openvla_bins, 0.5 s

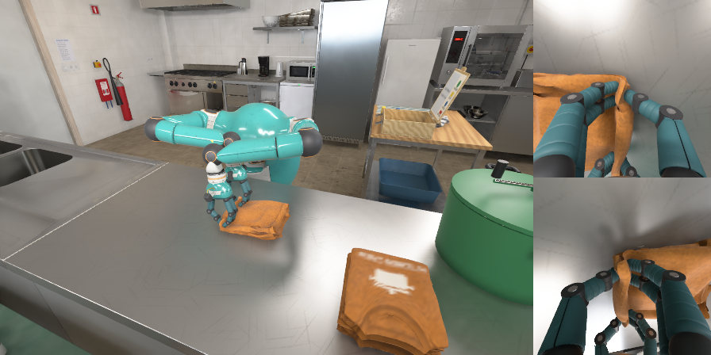R -107 95 985, 9 96 28, 94 2 -35, 4, tips 0 -9 142, 12 13 144, -12 12 145. L -149 152 878, 8 96 28, -94 -2 35, 5, tips 0 9 143, 12 -12 145, -12 -13 145. Base. Camera 576, -1 -88 -48

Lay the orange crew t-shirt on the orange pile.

128 122 124 128 128 128 0 128 130 127 128 126 128 128 126 127 128 122 125 128 128 128 0 128 126 127 128 129 128 128 129 127 128 128 128
